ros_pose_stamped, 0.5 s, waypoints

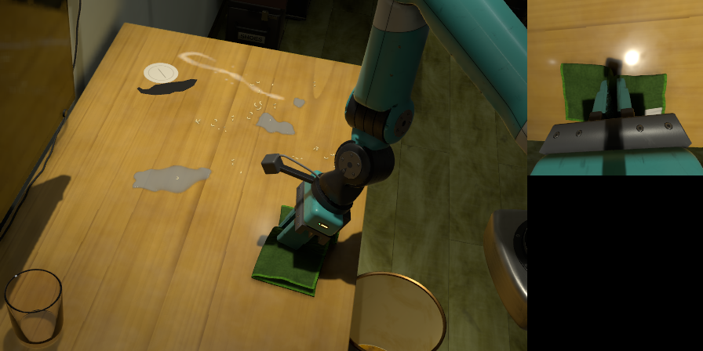R 533 -316 24, 45 -6 -89, -13 -99 0, 10. Camera 729 520 932, -12 -72 -68, -99 7 10
pose: {position: {x: 0.5326, y: -0.3164, z: 0.0244}, orientation: {x: 0.970, y: -0.062, z: 0.233, w: 0.014}}
gripper: {position: 0.0099}

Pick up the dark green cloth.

pose: {position: {x: 0.5247, y: -0.4346, z: 0.0226}, orientation: {x: 0.945, y: -0.217, z: 0.239, w: 0.058}}
gripper: {position: 0.0055}
